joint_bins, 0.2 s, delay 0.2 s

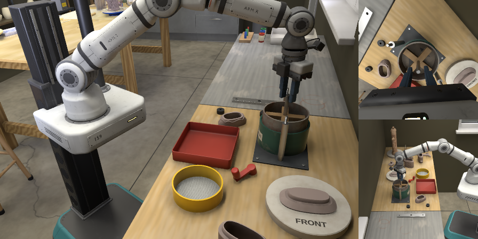R joints -31 50 57 0 73 -37, 656 359 181, 0 0 -100, 93 -38 0, 30. Torso joints 481. Base. Camera 960 -452 594, -60 62 -51, 75 66 -6

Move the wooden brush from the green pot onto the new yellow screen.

128 129 127 128 129 126 16 128 128 128 128
